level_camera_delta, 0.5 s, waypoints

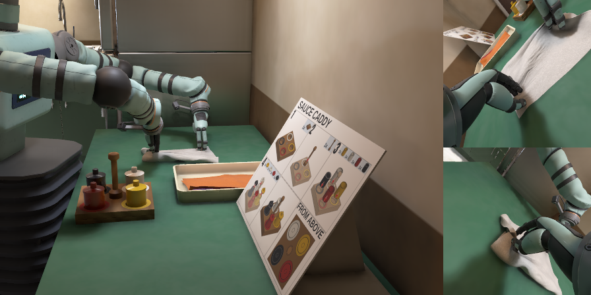R -204 457 1428, 0 99 16, 10 -16 98, 0, tips 17 47 99, 18 71 107, 4 35 103. L -67 471 1540, 1 100 -2, -24 2 97, 14, tips 11 -30 104, 18 -57 105, 3 -58 105. Base. Camera 483, 0 29 96, 100 -1 0

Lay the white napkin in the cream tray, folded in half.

R507500520t498501499i500500500m499499499 L500503501500500500501t499502501i499499500m500501500 B500500500
